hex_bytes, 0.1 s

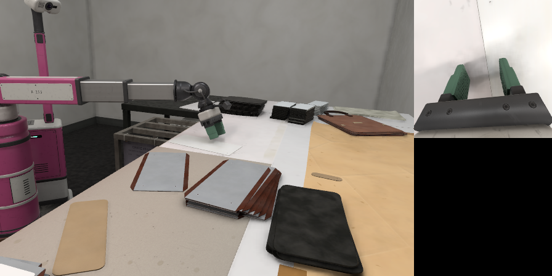R 55 350 1197, 39 90 -20, -49 2 -87, 52. Camera 377, 1 29 96, 100 -4 0

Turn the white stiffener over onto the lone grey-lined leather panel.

7F5808819800800800726
